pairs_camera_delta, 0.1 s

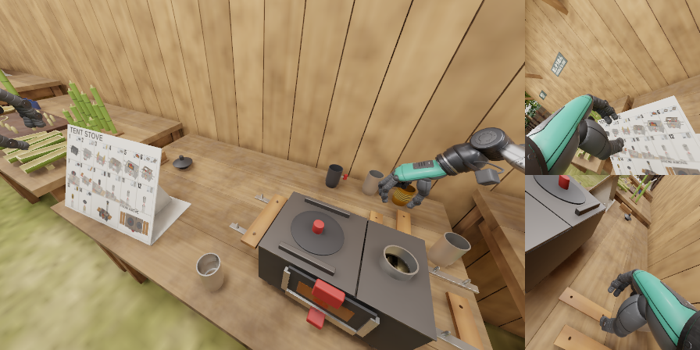R 389 73 544, 2 81 58, -86 -28 42, 46, tips 15 16 124, 24 77 126, 7 77 126, -10 40 66, -22 39 59. L -445 -80 356, -3 41 91, 4 91 -40, 34, tips 15 -22 124, 24 -72 126, 6 -71 125, -10 -40 66, -21 -39 60. Base. Head -3 23. Camera 536, 1 -79 -61

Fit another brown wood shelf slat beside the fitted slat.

R: position x=+46 y=+32 z=+8 rotation rx=+1.0 ry=-0.9 rz=+1.2 grip=+1 thumb thumb_x=+0 thumb_y=+0 thumb_z=+0 index index_x=+0 index_y=+0 index_z=+0 middle middle_x=+0 middle_y=+0 middle_z=+0 ring ring_x=+0 ring_y=+0 ring_z=+0 little little_x=+0 little_y=+0 little_z=+0 | L: position x=+0 y=+0 z=+1 rotation rx=-0.1 ry=+0.0 rz=+0.0 grip=+1 thumb thumb_x=+0 thumb_y=+0 thumb_z=+0 index index_x=+0 index_y=+1 index_z=+0 ring ring_x=+0 ring_y=+0 ring_z=+0 little little_x=+0 little_y=+0 little_z=+0 | base forward=+0 left=+0 turn_left=+0.0
